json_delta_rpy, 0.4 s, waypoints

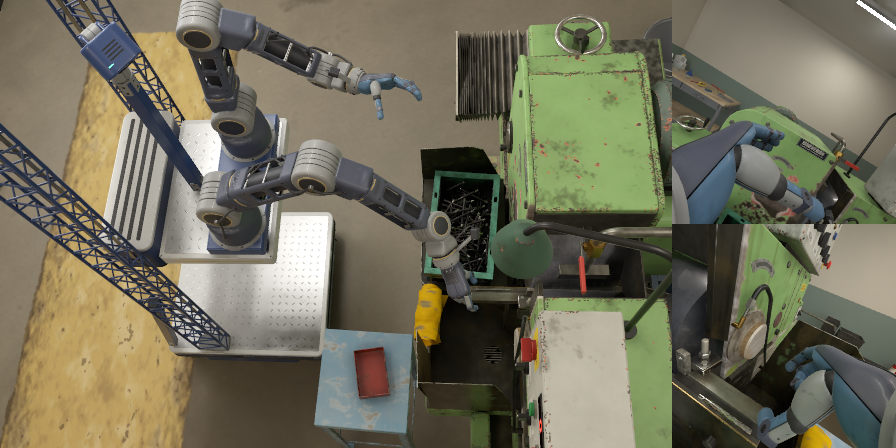R 843 -342 1090, 50 -10 -86, 2 -99 13, 38, tips 12 4 96, 12 74 97, 6 37 62, -8 34 55. L 663 27 1384, 51 -86 -8, -86 -50 -11, 81, tips 13 10 103, 18 -89 104, 3 -89 105, -11 -90 102. Camera 783 -899 2822, -16 39 -91, 99 6 -15

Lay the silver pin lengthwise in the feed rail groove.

{"right": {"position": {"x": -39.5, "y": -21.5, "z": 21.1}, "rotation": {"roll": 6.9, "pitch": -10.0, "yaw": 2.9}, "thumb": {"thumb_x": 0.2, "thumb_y": -0.2, "thumb_z": -0.2}, "index": {"index_x": -0.2, "index_y": -0.2, "index_z": -0.4}, "middle": {"middle_x": 0.0, "middle_y": 0.1, "middle_z": -0.6}, "ring": {"ring_x": 0.0, "ring_y": -0.1, "ring_z": -0.6}}, "left": {"position": {"x": 0.2, "y": -0.1, "z": -0.1}}}
